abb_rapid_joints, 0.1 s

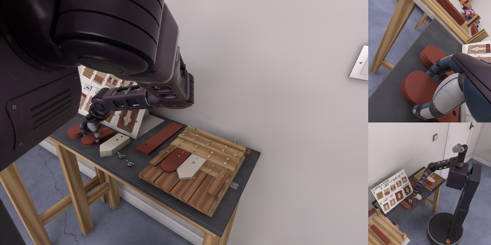R joints 57 10 -98 82 44 -38 25, 428 145 22, 0 0 -100, 44 90 0, 51, tips 12 8 105, 20 71 106, 5 71 105, -8 33 50, -17 33 45. Torso joints 767. Base. Camera -153 -272 475, 86 11 -50, 16 -98 6
MoveAbsJ [57.4,9.5,-98.5,82.1,43.5,-38.4,24.8], vmax, fine, tool0;
g_MoveTo 50.6;
Set_thumb [12.4,8.0,104.5];
Set_index [20.1,71.1,105.6];
Set_middle [5.3,71.1,105.3];
Set_ring [-8.1,33.0,50.1];
Set_little [-17.2,32.7,45.1];
Set_torso [767.2];
Set_base [0.0,0.0,0.0];

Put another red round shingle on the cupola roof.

MoveAbsJ [59.3,12.1,-97.3,87.9,43.8,-41.7,26.2], vmax, fine, tool0;
g_MoveTo 36.2;
Set_thumb [13.4,19.1,103.9];
Set_index [19.8,65.2,105.5];
Set_middle [5.0,64.6,104.4];
Set_ring [-7.8,34.1,48.5];
Set_little [-16.7,32.6,45.0];
